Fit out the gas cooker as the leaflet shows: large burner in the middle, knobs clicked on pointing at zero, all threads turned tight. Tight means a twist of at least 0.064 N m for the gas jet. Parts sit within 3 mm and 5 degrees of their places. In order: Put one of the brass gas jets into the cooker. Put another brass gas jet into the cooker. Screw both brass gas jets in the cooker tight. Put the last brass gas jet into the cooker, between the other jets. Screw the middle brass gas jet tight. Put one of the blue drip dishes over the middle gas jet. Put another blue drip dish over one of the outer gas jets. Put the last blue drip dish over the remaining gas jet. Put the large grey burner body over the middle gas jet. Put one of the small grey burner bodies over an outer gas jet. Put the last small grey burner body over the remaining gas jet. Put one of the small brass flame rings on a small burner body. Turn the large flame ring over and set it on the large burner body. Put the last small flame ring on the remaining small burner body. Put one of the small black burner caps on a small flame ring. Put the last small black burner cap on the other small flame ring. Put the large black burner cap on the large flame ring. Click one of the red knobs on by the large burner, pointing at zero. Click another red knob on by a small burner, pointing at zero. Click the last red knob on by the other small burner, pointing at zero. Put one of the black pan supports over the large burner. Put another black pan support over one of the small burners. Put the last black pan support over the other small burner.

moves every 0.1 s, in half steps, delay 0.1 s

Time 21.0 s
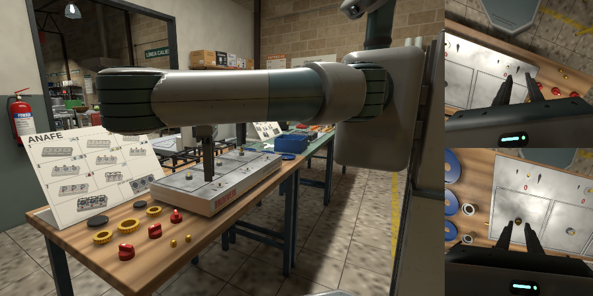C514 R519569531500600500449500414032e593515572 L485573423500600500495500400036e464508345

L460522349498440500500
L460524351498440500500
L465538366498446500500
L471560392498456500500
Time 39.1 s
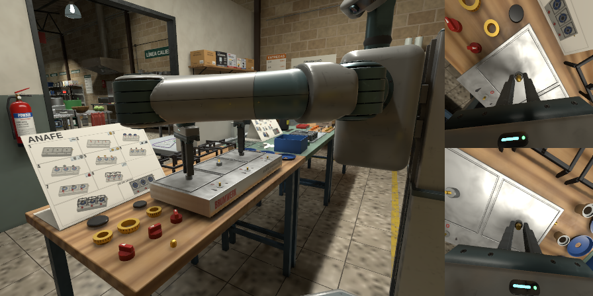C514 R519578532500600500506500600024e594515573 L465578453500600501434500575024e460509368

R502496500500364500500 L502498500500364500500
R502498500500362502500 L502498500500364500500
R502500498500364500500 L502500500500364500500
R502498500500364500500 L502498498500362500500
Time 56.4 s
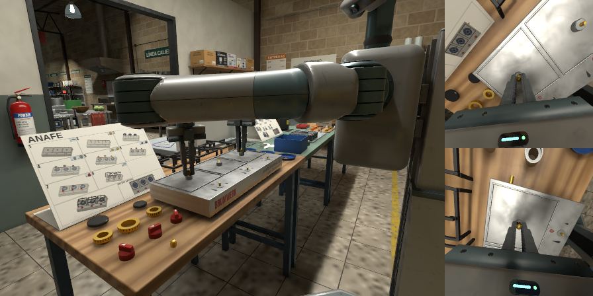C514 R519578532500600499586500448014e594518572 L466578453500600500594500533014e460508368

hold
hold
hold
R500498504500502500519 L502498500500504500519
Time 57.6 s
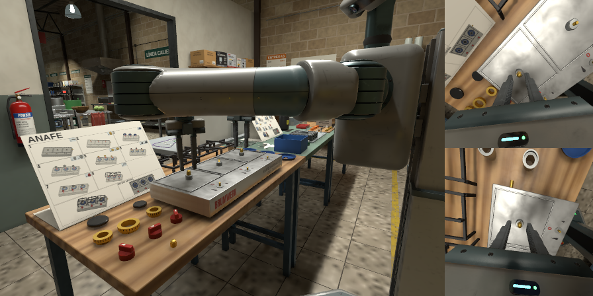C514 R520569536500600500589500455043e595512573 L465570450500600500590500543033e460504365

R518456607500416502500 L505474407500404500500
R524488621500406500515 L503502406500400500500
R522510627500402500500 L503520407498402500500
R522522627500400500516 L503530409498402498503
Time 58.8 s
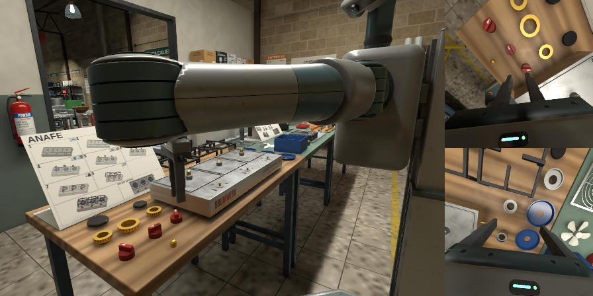C514 R532575599500600499531501595120e615513579 L465581402500600500440500580036e477509317

R518562601502420500500 L502540400500396500500
R514580581502436502500 L502542398500396500500
R510584551502458502500 L503542415500412500500
R506574526 L503538440500436500500
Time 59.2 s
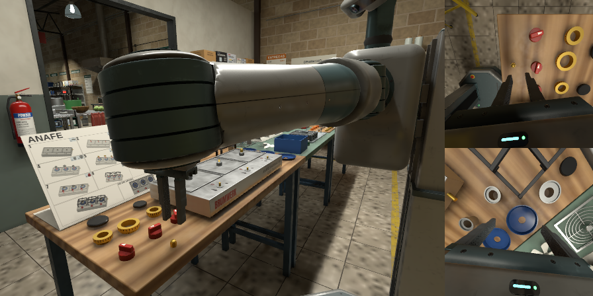C514 R535587614500600499490501600128e612517578 L465589385500600501405500531036e488510303

R501546508 L503526468498464500500
R500522500
hold
hold
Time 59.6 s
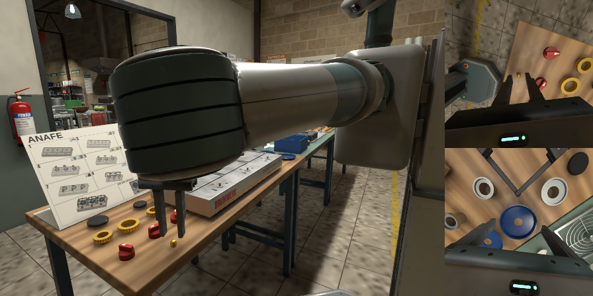C514 R535593615500600500487500599128e612520578 L465592381500600500401500516036e490511300

hold
hold
hold
R500498498
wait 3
L502514500
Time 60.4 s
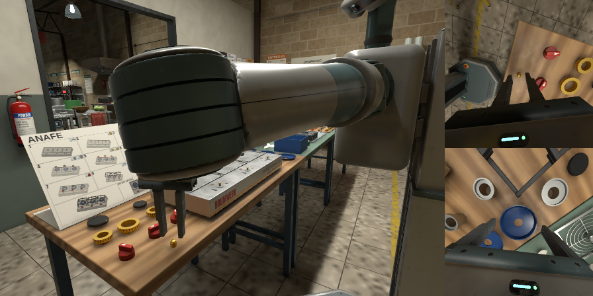C514 R535593615500600500487500599128e612520578 L465592381500600500401500516036e490511300

L502528500500502500500
L502538500
L502536500
L502524500
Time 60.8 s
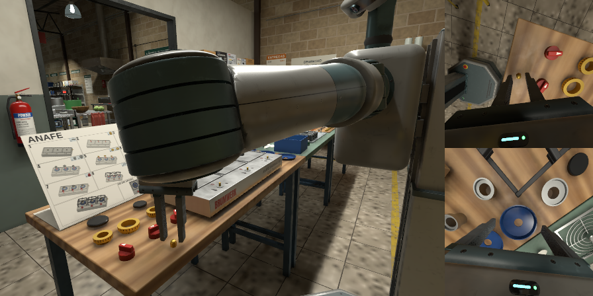C514 R535593615500600500487500599128e612520578 L465597381500600500401500517036e489512301

L502512500502502502464
hold
hold
L502498500500500500500
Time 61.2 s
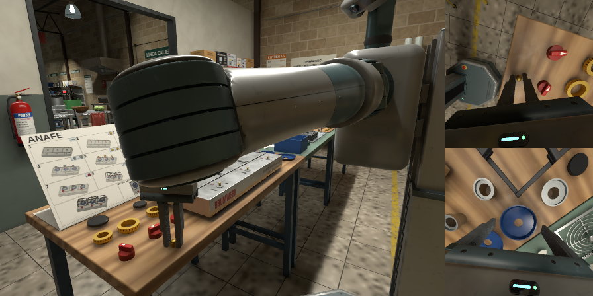C514 R535593615500600500487500599128e612520578 L465600381500600501402500518013e489513301

L502494500
L502472502500498500500
L502444506500496500500
L506416526500484500500
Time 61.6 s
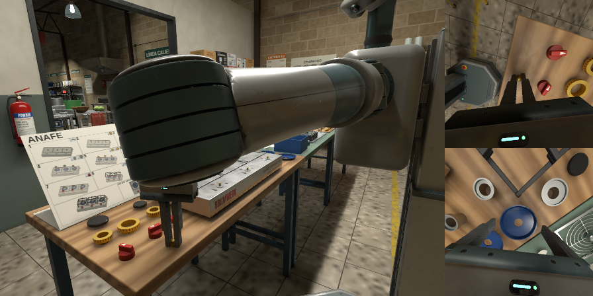C514 R535593615500600500487500599128e612520578 L465597381500600501402500517013e490512301

L512402549500468500500e466480533
L521406583500448500500e441480565
L525420610498430500500e421480590
L530444632498416498500e409488618
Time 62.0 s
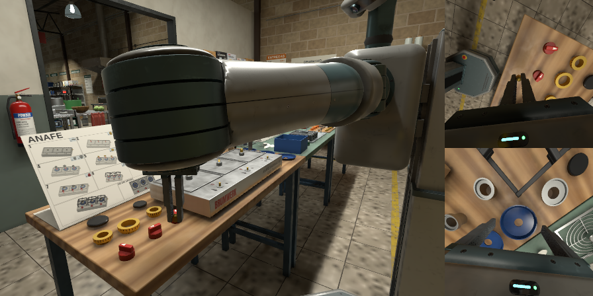C514 R535593615500600500487500599128e612520578 L467581391499600501400499495013e482509309

L533458644500408498500e409490638
L536470650502404498500e417488649
L536474652502404500500
L538476651502402500500
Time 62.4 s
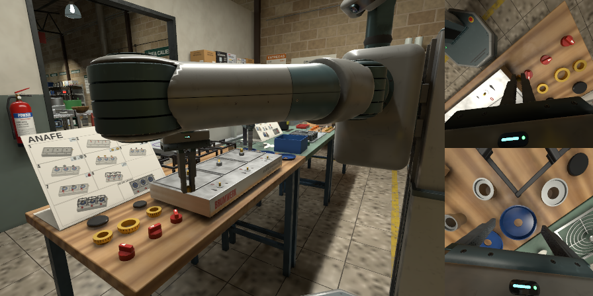C514 R535593615500600500487500599128e612520578 L473574416500600500417499444013e467506335

L536474652502402500500
L536474652502402500500
L536476652502402500500e473482671
Re492498499 L536476652502402502500
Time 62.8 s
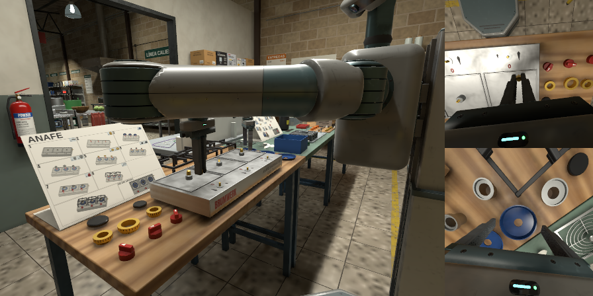C514 R535593615500600500487500599128e612520578 L479571439500600499456499410013e461505357

L536476652500400502500
L536472652502400500500
L536478650502402500500
L531482644502406502500
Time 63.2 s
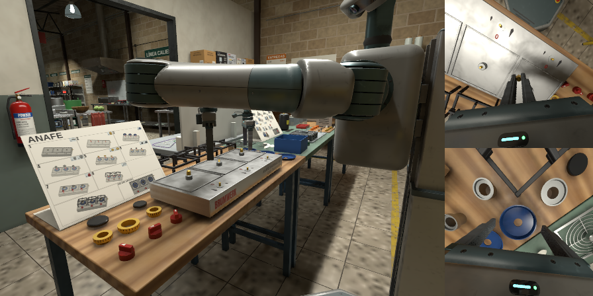C514 R535593615500600500487500599128e612519578 L487566469500600498522498403013e461499393

L528490632502414502500
L521512595502438502500
L514530553504462502500
L504532520
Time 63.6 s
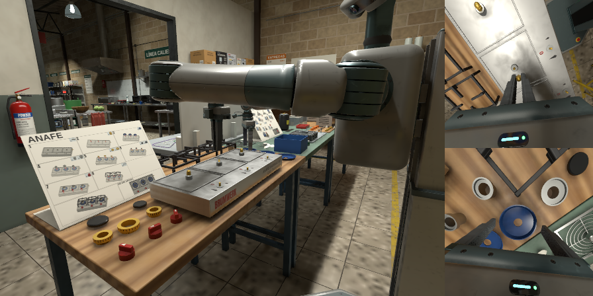C514 R535593616500600500487500599128e612519578 L492566491500600498564498423013e466499411

hold
L500504498
hold
hold
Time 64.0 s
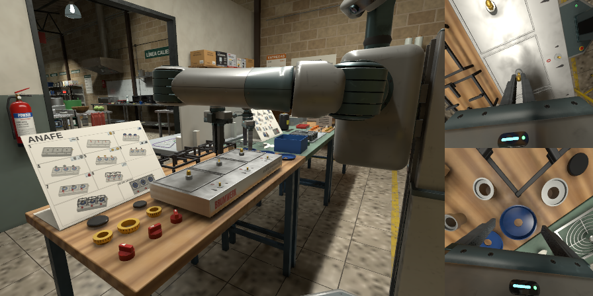C514 R535593615500600500487500599128e612519578 L492569492500600500567500426013e466501412

hold
hold
L498498494
hold
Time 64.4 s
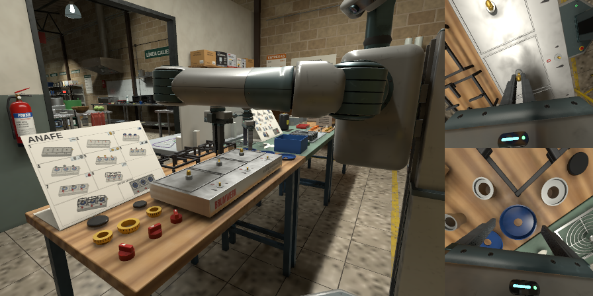C514 R535593615500600500487500599128e612519578 L492569492500600500567500426013e466501412

hold
hold
hold
L502514498500494500500
L502528498500488500500
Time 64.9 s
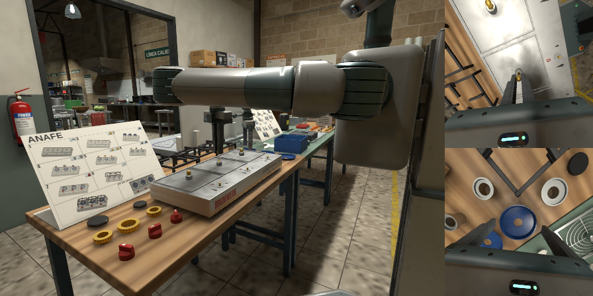C514 R535593615500600500487500599128e612519578 L492570492500600500568500426013e466501411

L502536498500488500500
L502530498
L502524496
L502520496
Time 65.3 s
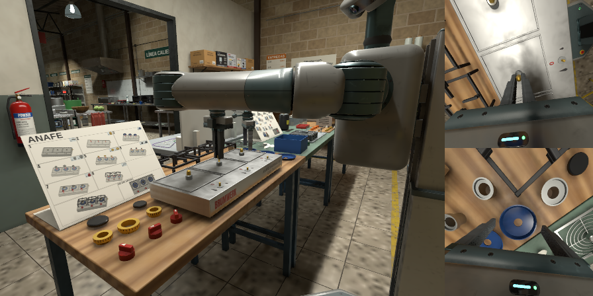C514 R535593615500600500487500599128e612519578 L492576492500600499572500430013e466505412

hold
L502506498
hold
hold
L502502498500548498500
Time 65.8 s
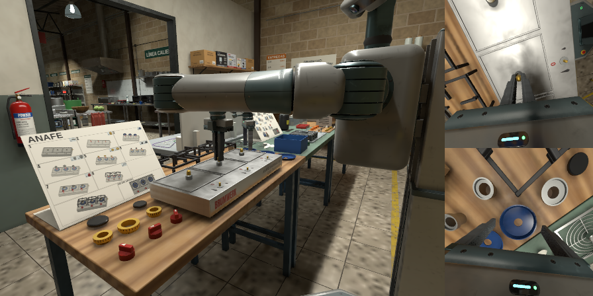C514 R535593615500600500487500599128e612519578 L492577492500600500572500430013e466506412

L502502498500596500500e500502502
L502502496500630500500
L502502496500640500500
L502502496500642500500
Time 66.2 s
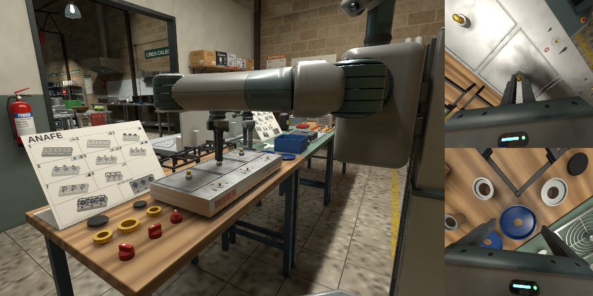C514 R535593615500600500487500599128e612519578 L492577492499600500514500401013e466506411

Re492502499 L502502496498644500500e502502504
L502502496498642500500
L502502496498638500500
L502502496498636500500
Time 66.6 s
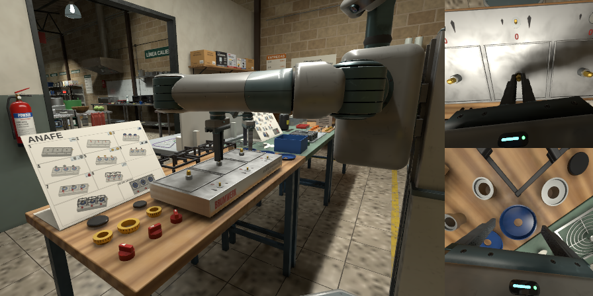C514 R535593615500600500487500599128e612519578 L492577493500600500434500424013e466506411

L502502496500636500500e500504502
Re490508497 L502502496500636500500
L502502496500636500500
L502500496500636502500e500504504
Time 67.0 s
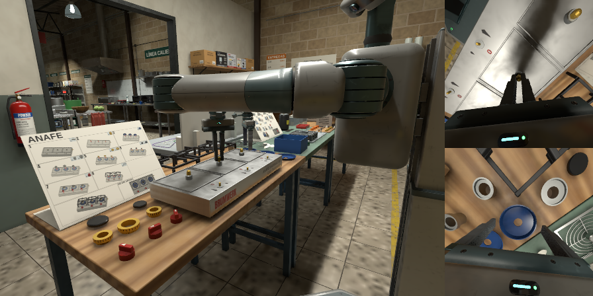C514 R535593615500600500487500599128e612519578 L492577493500600501400500497013e466506411

L500500496500636502500
L500500496500636502500
Re490502499 L500500496500636502500e500500502
L500500496500636502500
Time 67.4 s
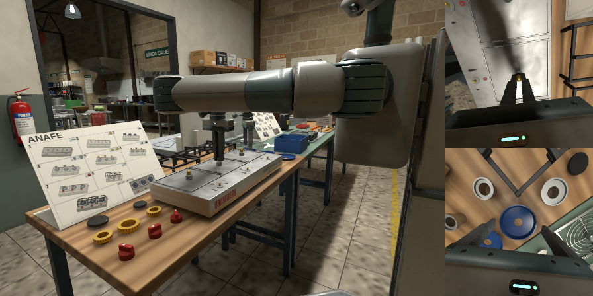C514 R535593615500600500487500599128e612519578 L493577493500600500430500571013e466507411

L500500496500636502500
L500500496500636500500
L500500496500636500500e500502500
L500500496502636500500
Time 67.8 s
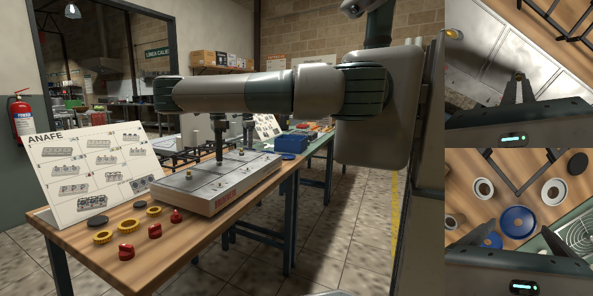C514 R535593615500600500487500599128e612519578 L493577492501600500505500600013e466507411

L500500496502636500500
L500500496502636500500e500504502
L500500496502634500500
L500500496500634500500
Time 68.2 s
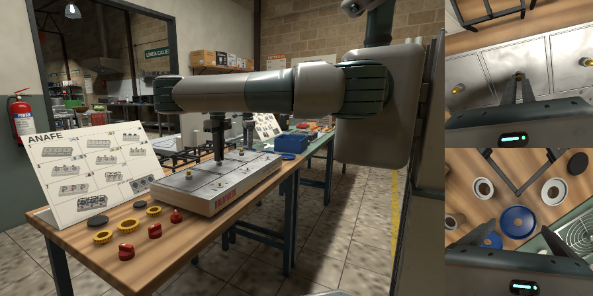C514 R535593615500600500487500599128e612519578 L493577492500600500577500564013e466507411

L500500498500636500500e500502504
L500500498500628500500
L500500498500590500500
L500500498500546500500
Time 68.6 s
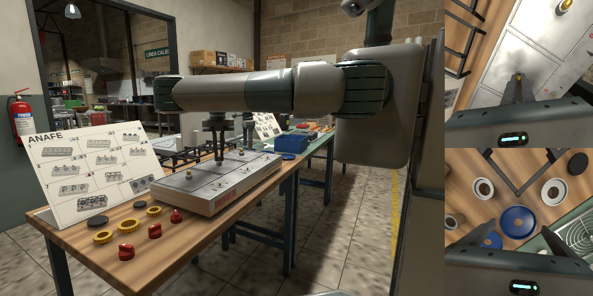C514 R535593615500600500487500599128e612518578 L492577492500600499600500501013e466507412

hold
hold
hold
L500500498500498500511
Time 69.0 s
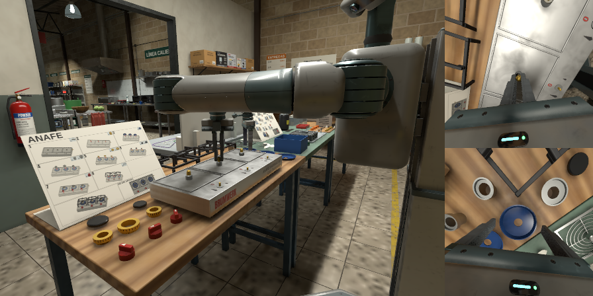C514 R535593615500600500487500599128e612519578 L492577492500600499599500488013e466507412

hold
hold
hold
L502496496502492500500
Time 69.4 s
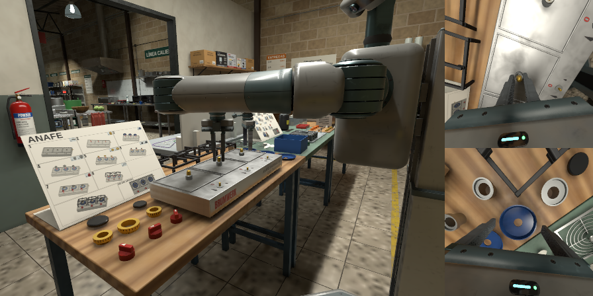C514 R535593615500600500487500599128e612519578 L492578492500600499599500489024e466507412

L502496496502454500500
L502498498500410500500e500500502
L502498498500378500500
L502498498500368500500
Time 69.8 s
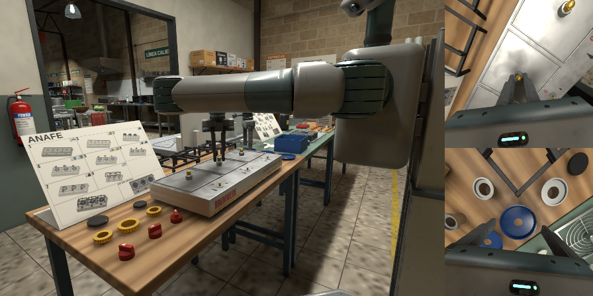C514 R535593615500600500487500599128e612518578 L492577492500600500595500531024e466507412

L500498498500364500500e500502502
L500498498500364500500
L500498498500362500500
Re490502499 L502498498500364500500e500498502
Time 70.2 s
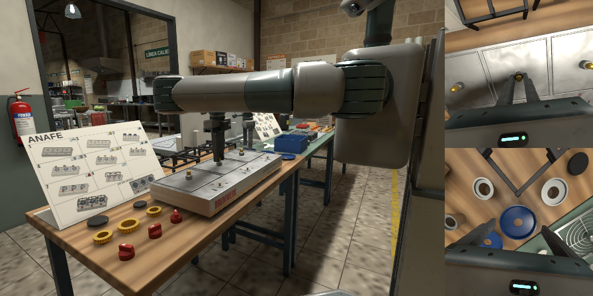C514 R535593615500600500487500599128e612518578 L492577492501600500550500586024e466507411

L502498496500364500500
L500498498500364500500
L500498496500362500500
L500498498500362500500e500502502
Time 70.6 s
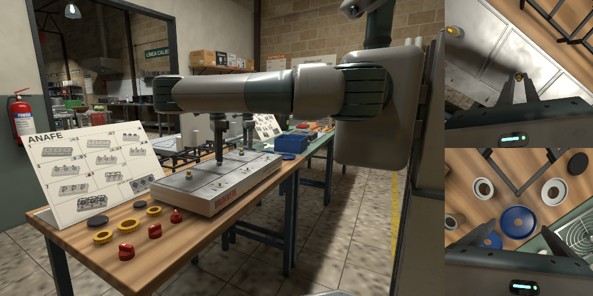C514 R535593615500600500487500599128e612518578 L492577492501600500460500592024e466507411

Re488508497 L502498496500364500500
L502498498500364500500
L502500498500364500500e503500508
L500498498500364500500
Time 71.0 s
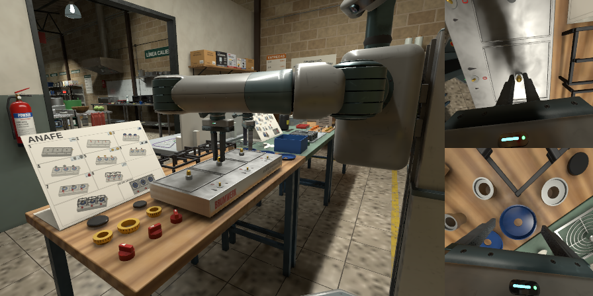C514 R535593615500600500487500599128e612519578 L492577492500600501405500533024e466507411

L500498498500364500500
L502498496500364500500e503502508
L502498496500362500500
Re492502497 L502498496500362500500e502498506
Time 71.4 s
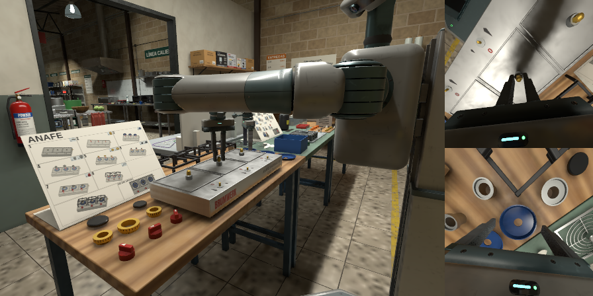C514 R535593615500600500487500599128e612519578 L492577492499600500412499452024e466506411

L500498498500364500500
L500498498500364500500
Re490502499 L500498498500364500500e500500504
L502500496500362500500
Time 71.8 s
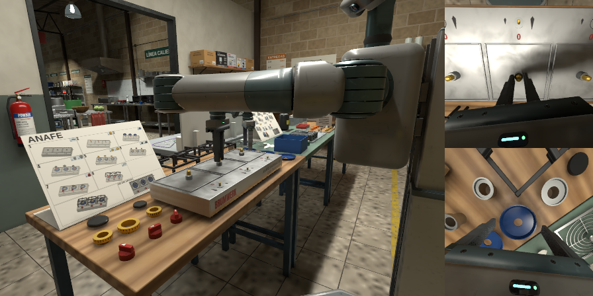C514 R535593615500600500487500599128e612519578 L492577492499600499476499403024e466506412

L502498496502366500500
L502496498502400500500
L500498498502446500476
hold
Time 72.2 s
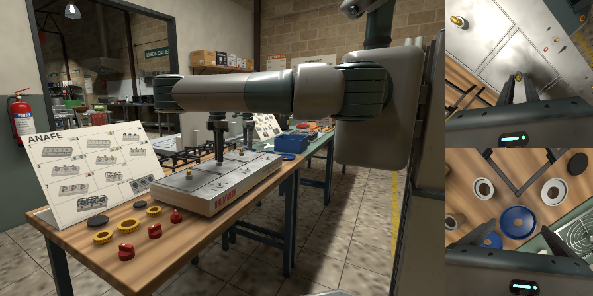C514 R535593615500600500487500599128e612519578 L492577492500600500536500407023e466506412

hold
L502500496500500500500
L500500496500504500500
L500500496500538500500e500498504
Re488508497 L500500496500582500500
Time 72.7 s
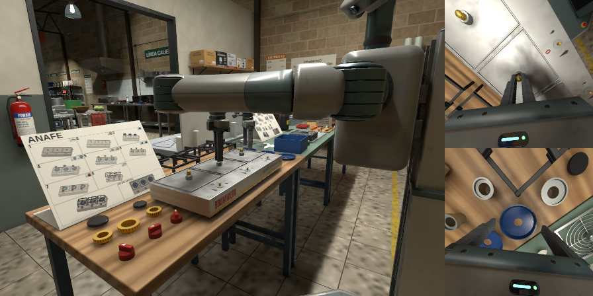C514 R535593615500600500487500599128e612519578 L492577492500600500538500408013e466506412

L500500496500618500500
L500500496500632500500e500504504
L500500496500636500500
L500500496500636500500
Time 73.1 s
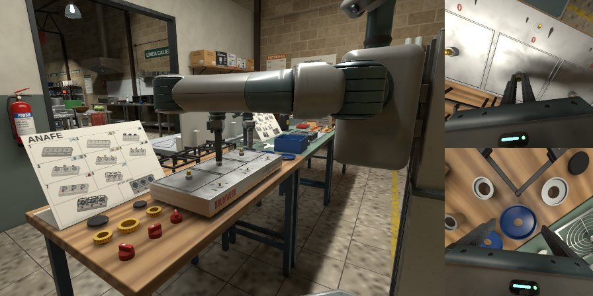C514 R535593615500600500487500599128e612519578 L492577492500600500472500404013e466506411

L500500496500636500500
L500500496500636500500e500502504
L500500496500638500500
L500500496500638502500
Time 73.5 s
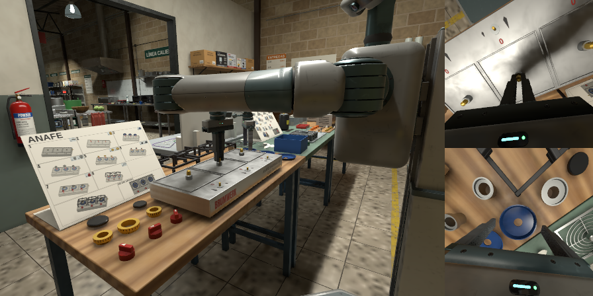C514 R535593615500600500487500599128e612519578 L492577492500600500410500456013e466506411

L500500496500636502500
L500500496500636500500e500502504
L500500496500636500500
L500500496500638500500
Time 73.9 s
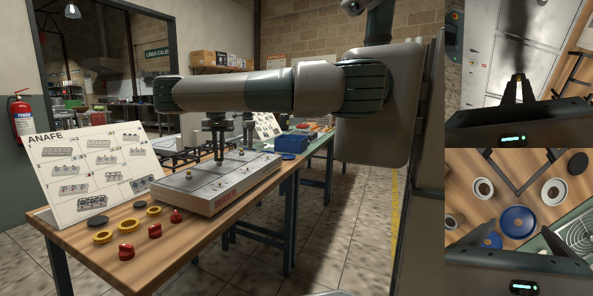C514 R535593615500600500487500599128e612519578 L492577492500600500407500537013e466506411

L500500496500636500500
L500500496500636500500e500500502
L500500496500636500500
L500500496500638500500
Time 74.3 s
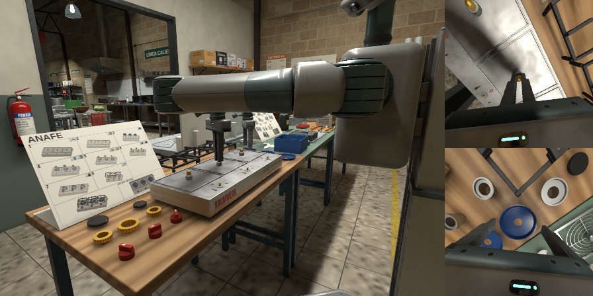C514 R535593615500600500487500599128e612519578 L492577492500600500465500593013e466506411

L500500496500638500500
L500500496502636500500e500502504
L500500496502636500500
L500500496500636500500
